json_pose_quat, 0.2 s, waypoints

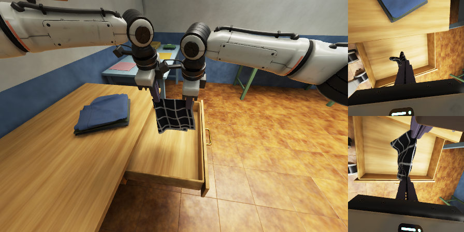R 553 -63 987, 31 -5 -95, 94 -14 31, 3. L 573 73 1010, 31 -5 -95, 94 -14 31, 2. Base. Head 0 42. Camera 154 0 1286, 74 0 -67, 0 -100 0
{"right": {"position": [0.553, -0.063, 0.987], "rotation": [0.119, 0.748, 0.645, 0.103], "gripper": 0.003}, "left": {"position": [0.573, 0.073, 1.010], "rotation": [0.120, 0.747, 0.646, 0.103], "gripper": 0.002}, "base": [0.000, 0.000, 0.000], "head": [-0.002, 0.734]}

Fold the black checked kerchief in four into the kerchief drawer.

{"right": {"position": [0.581, -0.073, 0.976], "rotation": [0.140, 0.747, 0.639, 0.119], "gripper": 0.000}, "left": {"position": [0.602, 0.063, 0.997], "rotation": [0.141, 0.746, 0.639, 0.119], "gripper": 0.001}}
